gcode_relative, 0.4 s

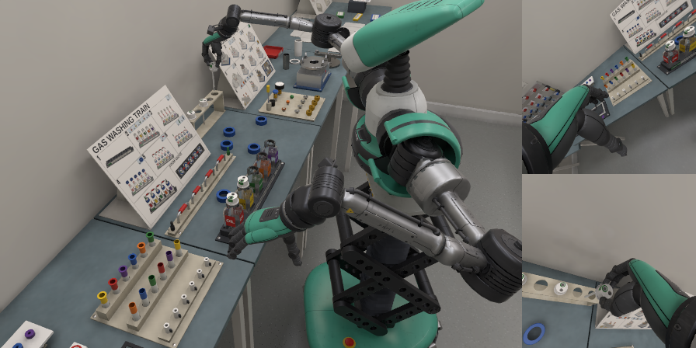R 586 -580 251, 0 0 -100, 80 -60 0, 23, tips 15 28 124, 24 66 125, 6 66 125, -10 43 56, -22 41 51. L 378 433 298, -1 0 -100, -94 34 1, 96, tips 15 12 123, 21 -106 124, 4 -106 125, -13 -107 122, -28 -104 102. Base. Camera 375 967 908, 2 -79 -62, -100 -1 -2

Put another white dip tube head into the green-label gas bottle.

T1 G91 G1 X-28.6 Y89.3 Z2.9 A-0.3 B0.0 C5.0 S8.3
